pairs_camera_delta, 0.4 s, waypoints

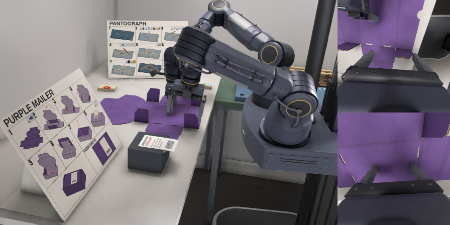R 14 -20 1620, -5 91 42, 18 -41 90, 96. L 58 0 1460, -15 86 48, 97 22 -10, 110. Base. Camera 677, 4 -91 -42

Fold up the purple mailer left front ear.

R: position x=+1 y=+10 z=+4 rotation rx=-0.2 ry=+0.1 rz=-0.1 | L: position x=-29 y=-17 z=-2 rotation rx=+0.1 ry=+0.0 rz=+0.0 | base forward=+0 left=+0 turn_left=+0.0
